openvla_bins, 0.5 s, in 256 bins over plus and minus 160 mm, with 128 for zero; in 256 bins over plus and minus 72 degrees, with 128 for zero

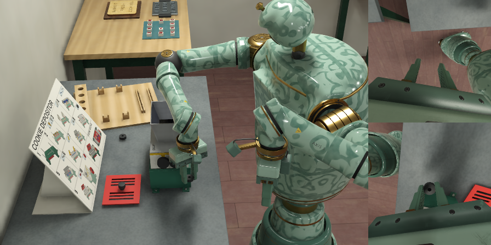R 16 173 1587, 4 83 55, -85 31 -42, 25. L 195 167 1174, 3 83 55, 25 -54 80, 42. Base. Camera 1125, -2 -83 -56

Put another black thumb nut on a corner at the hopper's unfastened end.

123 62 107 127 109 116 37 128 128 128 128 128 128 98 128 128 128
